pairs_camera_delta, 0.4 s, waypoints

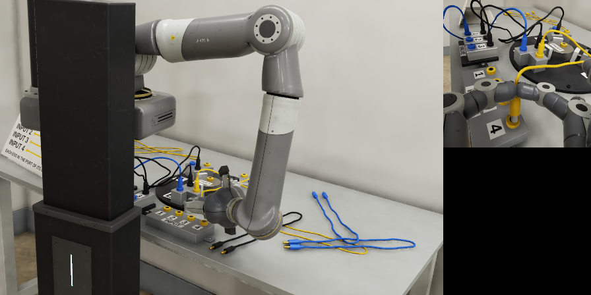R -49 139 1380, -48 -4 88, 88 -12 47, 0, tips 0 -12 159, 30 93 177, 0 8 161, -30 92 177. Base. Camera 636, 6 -95 -30

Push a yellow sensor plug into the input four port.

position x=-1 y=+0 z=+2 rotation rx=+5.5 ry=-1.8 rz=+5.3 thumb thumb_x=+0 thumb_y=+9 thumb_z=-5 index index_x=+0 index_y=+1 index_z=+0 middle middle_x=+0 middle_y=-15 middle_z=-9 ring ring_x=+0 ring_y=+1 ring_z=+0 | base forward=+0 left=+0 turn_left=+0.0
